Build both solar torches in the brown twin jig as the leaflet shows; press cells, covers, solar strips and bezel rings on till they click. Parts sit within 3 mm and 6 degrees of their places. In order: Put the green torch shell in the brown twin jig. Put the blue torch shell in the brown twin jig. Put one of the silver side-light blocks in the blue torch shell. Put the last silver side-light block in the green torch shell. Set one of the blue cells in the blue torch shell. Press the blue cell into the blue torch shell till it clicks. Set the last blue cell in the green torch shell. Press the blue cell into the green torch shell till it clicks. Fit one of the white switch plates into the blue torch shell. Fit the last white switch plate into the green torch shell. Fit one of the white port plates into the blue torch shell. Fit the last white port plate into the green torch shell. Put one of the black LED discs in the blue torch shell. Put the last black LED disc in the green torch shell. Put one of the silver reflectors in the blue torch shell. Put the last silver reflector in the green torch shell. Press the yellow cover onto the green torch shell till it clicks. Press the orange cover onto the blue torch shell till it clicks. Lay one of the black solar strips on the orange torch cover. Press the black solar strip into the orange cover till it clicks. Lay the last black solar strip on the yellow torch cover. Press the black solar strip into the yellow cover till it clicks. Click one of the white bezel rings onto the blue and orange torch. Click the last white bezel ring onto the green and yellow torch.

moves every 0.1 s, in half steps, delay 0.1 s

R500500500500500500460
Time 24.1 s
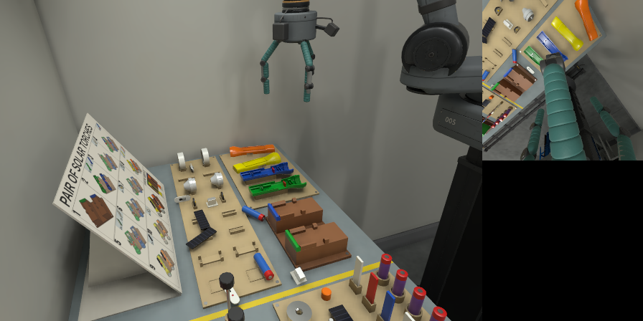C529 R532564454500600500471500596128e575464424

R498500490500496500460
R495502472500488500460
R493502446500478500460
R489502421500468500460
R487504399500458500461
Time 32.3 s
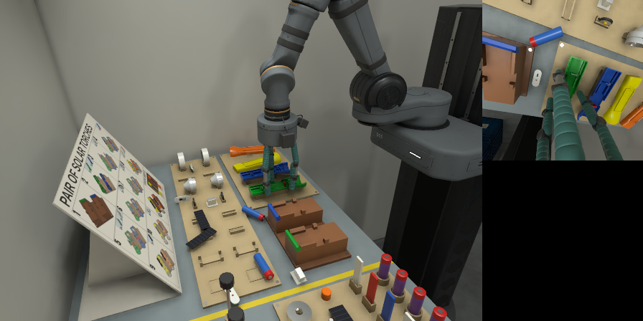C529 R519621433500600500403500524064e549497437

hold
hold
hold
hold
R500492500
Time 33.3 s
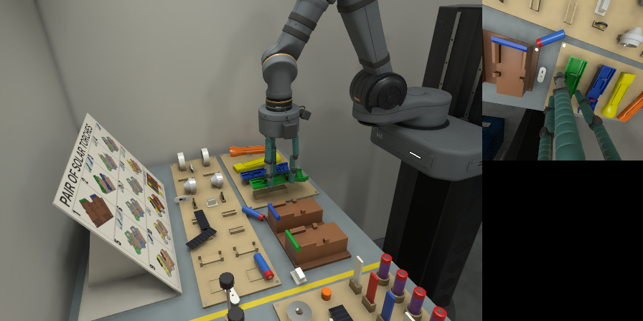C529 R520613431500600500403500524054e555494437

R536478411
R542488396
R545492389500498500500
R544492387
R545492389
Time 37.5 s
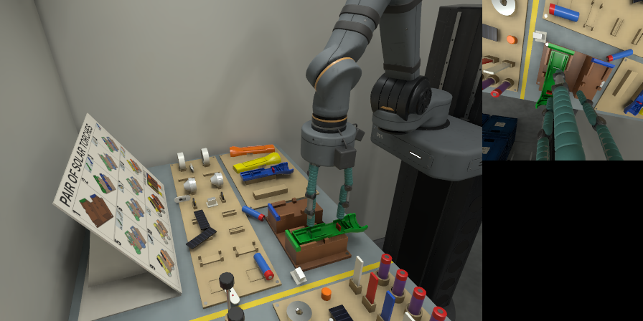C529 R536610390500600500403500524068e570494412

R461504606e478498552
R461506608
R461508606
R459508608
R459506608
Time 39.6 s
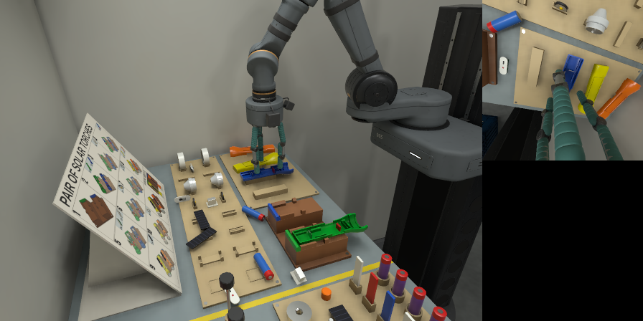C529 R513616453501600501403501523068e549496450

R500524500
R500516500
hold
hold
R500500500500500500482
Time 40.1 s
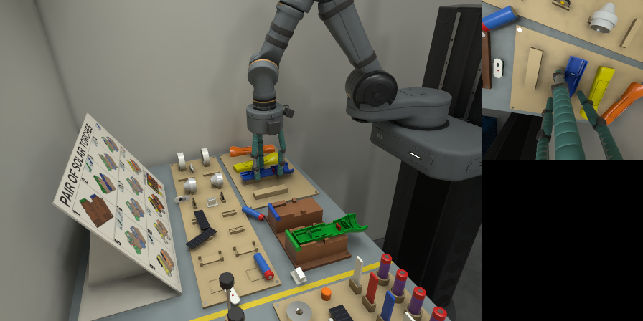C529 R513621453501600501403501523068e545498450

hold
hold
hold
hold
hold
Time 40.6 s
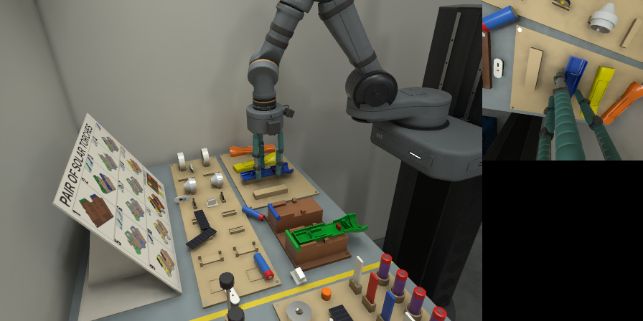C529 R513621453501600501403501523055e545498450

hold
hold
R500494500
R501486496
R507476483
R516470463
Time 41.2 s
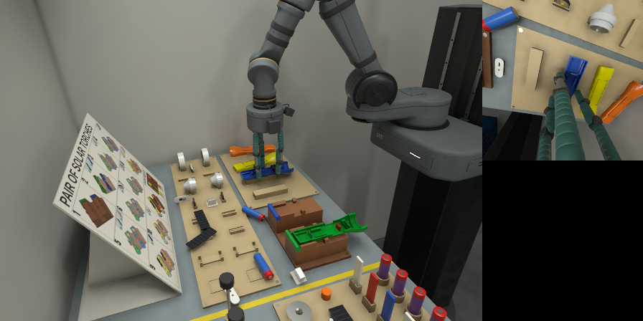C529 R513620453501600501403501523054e546498450

R528470435
R536474411500500500500
R542480396
R545482391498500500500
R545482391
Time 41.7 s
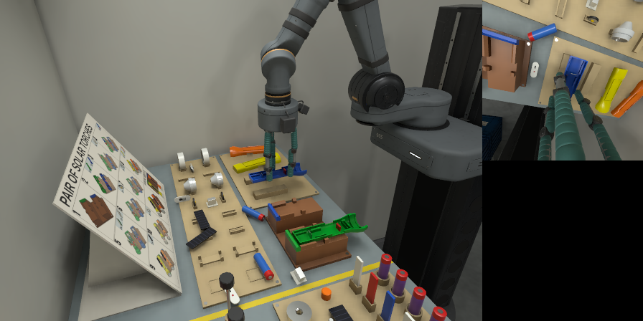C529 R521612434500600502403500523054e558493438

R545484393
R539490404
R531498420
R520504448
R510508474498500500500
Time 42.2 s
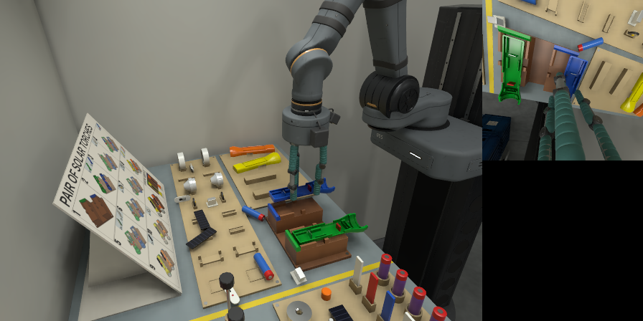C529 R532609407500600501403499524054e568492424

R503506491
hold
R500500500
hold
hold
R500504500
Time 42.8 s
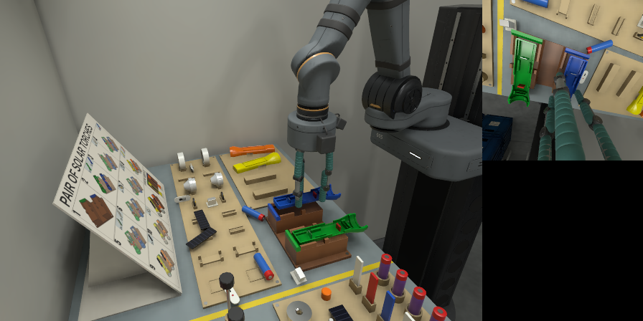C529 R533610403500600501403500524054e568493422

R502506500500500498500
R502508500
R500508500
R500508502
R500510502
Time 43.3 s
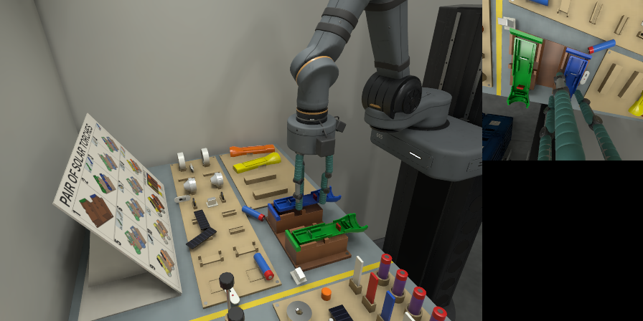C529 R533612403501600500403500523054e566493421

R500510500
R500508500
R500508500
R500508500
R500500500
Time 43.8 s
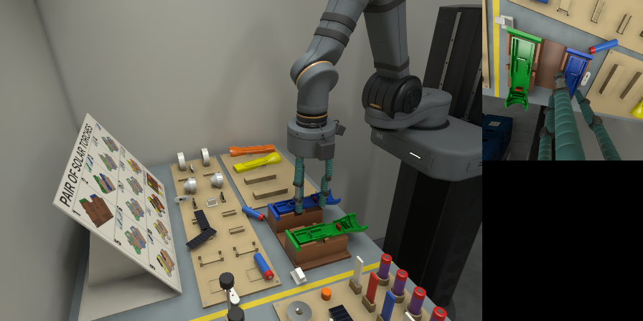C529 R533614404500600500403500524054e565494420

hold
hold
hold
hold
hold
R502496498
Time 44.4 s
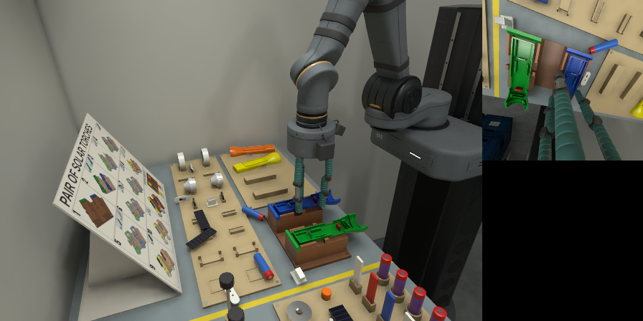C529 R533614403501600500403500524054e565494420

R502492500
R500492500
R498492500
hold
hold
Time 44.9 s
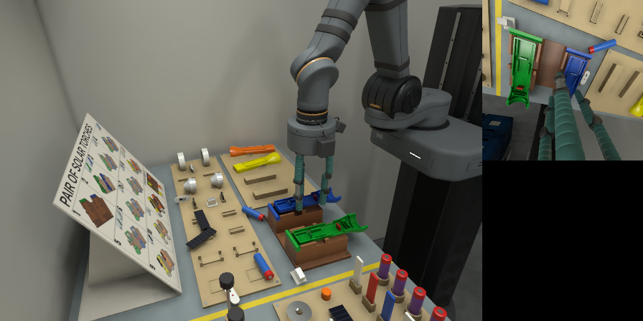C529 R533612403500600500403500524054e566493421

hold
R500502500
R500506500
R500508500
R500508500
R502508500
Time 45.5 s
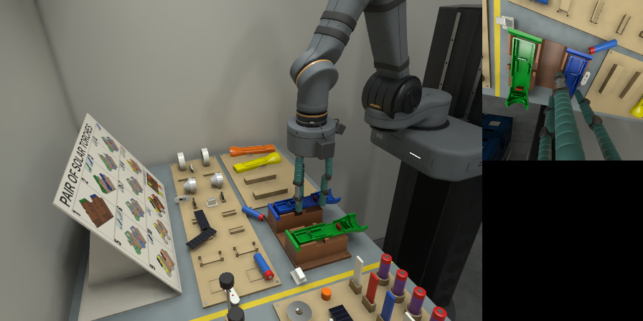C529 R533613403501600501403500523054e565494420

R500508500
R500506500
R500504500
hold
hold
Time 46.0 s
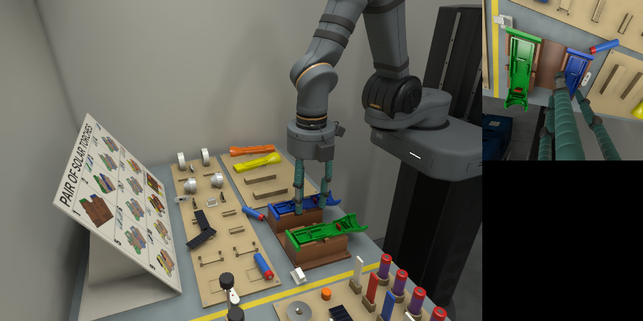C529 R533615403501600501403501524054e564494420

R500502500500500500510
R500502500500500500507
hold
hold
hold
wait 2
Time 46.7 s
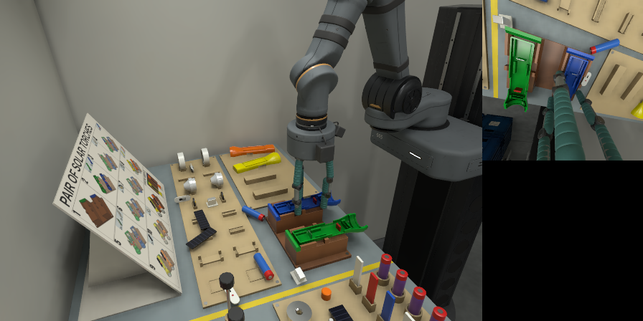C529 R533615403501600501403501524062e564494419

hold
R500490500
R498480500500502500500
R483472507500504500500
R464472514500508500466
R435484523500514500500
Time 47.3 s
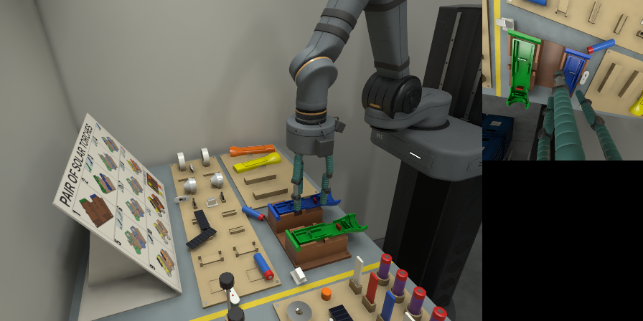C529 R532611404500600501403500525062e566493421

R412498533500520500500
R397508539500522500500
R391512540500524500500
R391512540500524502500
R391512540500524502500
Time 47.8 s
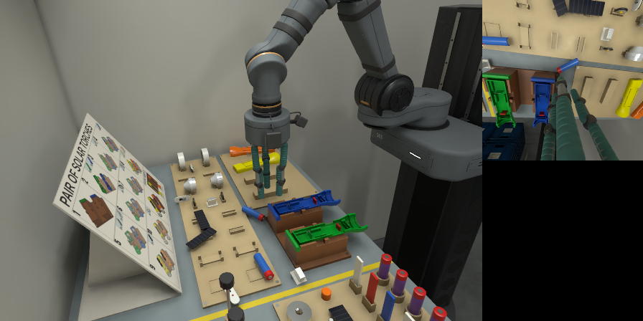C529 R508610413502600501409501542031e550499426

R389512540498526502500
R391514540499524504500
R405518536501520504500
R423520527500518502500
R450520516498512502500
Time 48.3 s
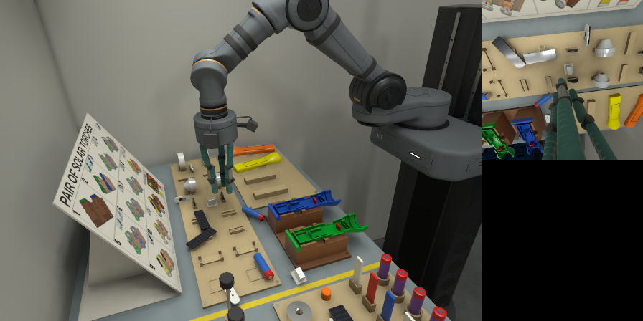C529 R479614424501600500421501562028e529512432

R473516508
R490508502501502504500
hold
hold
hold
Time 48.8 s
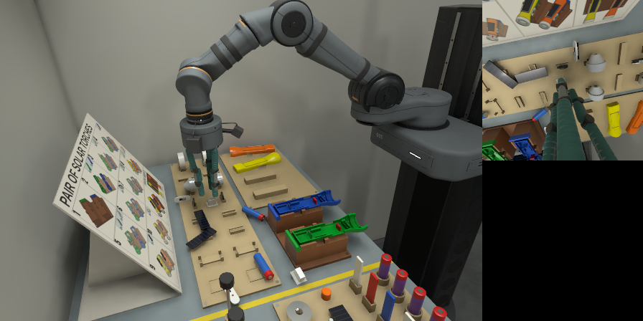C529 R472618426501600500425500566027e524518434

R500506500
R500514498498498500500
R500522498
R500526500
R500524500
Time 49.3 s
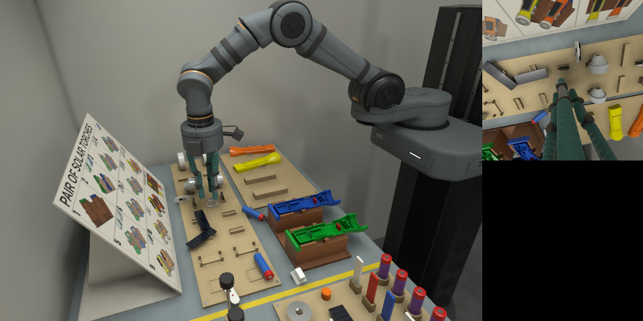C529 R472620426500600500424500566028e523519434

R500516500
hold
R500502500
hold
R500500500500500502483
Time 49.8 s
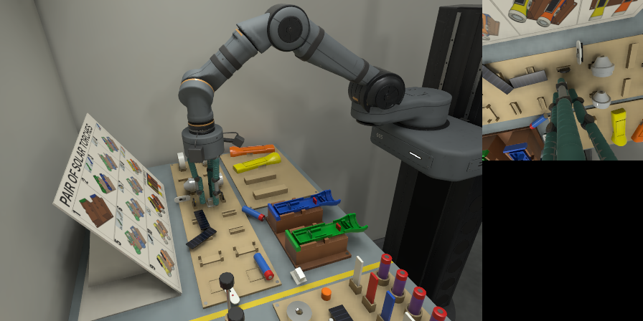C529 R472624426500600499425500566028e522521434

hold
R500498500500500500500
R500500500
hold
hold
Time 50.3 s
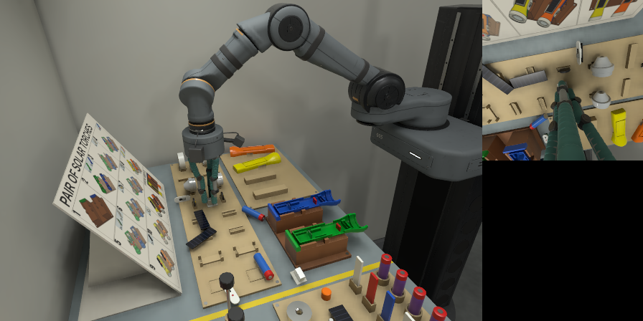C529 R472624426499600500425500566016e523520433

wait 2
R500494500
R502488498
R509476494
R522466488
R543462477500500502500
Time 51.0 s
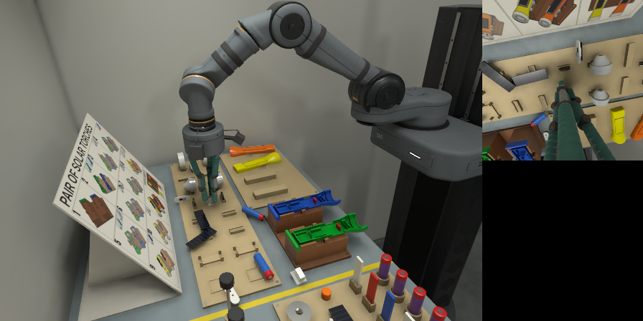C529 R473621426499600499425500566015e524518433

R563464465500502502500
R580468457500502502500
R590470453498502502500
R593472450498504502500
R593474450500504502500
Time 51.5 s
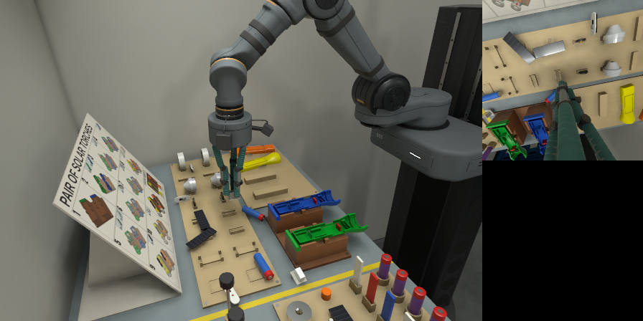C529 R491612416496600499425498566015e541504428

R591476451500502500500
R586480454500502500500
R571492462498502500500
R552504473498502500500
R530512485
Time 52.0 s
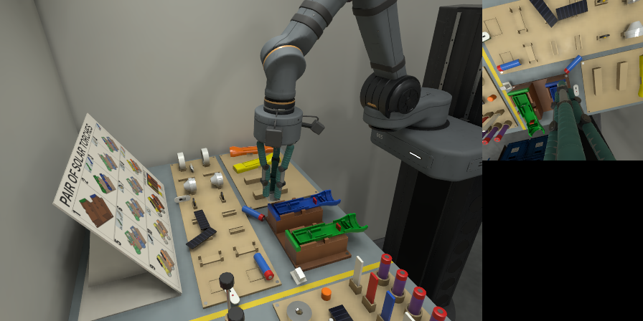C529 R514606403492600498427496568015e561495422

R511514494
R502510498
hold
hold
hold
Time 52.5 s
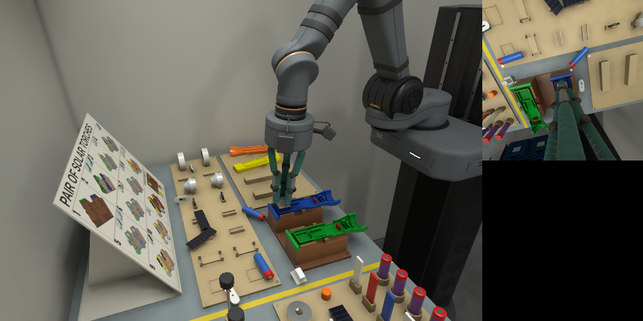C529 R518609401493600498428496569015e562495420

hold
R500504500502502502500
R500506500
R500508500
R500506502
R502504502
